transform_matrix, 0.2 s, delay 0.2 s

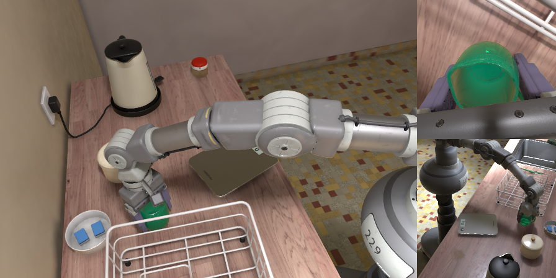R 631 -254 34, -9 14 -99, 85 53 0, 75. Camera 591 232 774, -16 -68 -72, -96 28 -5
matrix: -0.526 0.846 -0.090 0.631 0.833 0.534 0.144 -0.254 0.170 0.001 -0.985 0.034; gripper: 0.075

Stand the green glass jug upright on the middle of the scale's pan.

matrix: -0.526 0.846 -0.089 0.629 0.834 0.533 0.143 -0.256 0.168 0.001 -0.986 0.053; gripper: 0.067
